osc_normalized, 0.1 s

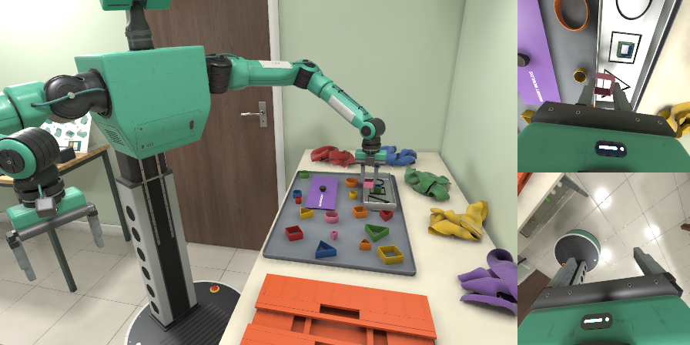R 382 -409 281, 0 0 -100, 0 -100 0, 110. L 503 608 83, 1 -1 -100, 92 38 0, 35. Base. Camera 1008 -503 640, -65 65 -39, 73 69 -7

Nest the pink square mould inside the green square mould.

[0.000, 0.000, 0.000, 0.000, 0.000, 0.000, -1.00, 0.006, 0.099, -0.017, 0.010, -0.003, 0.037, 0.41, 0.000, 0.000, 0.000]
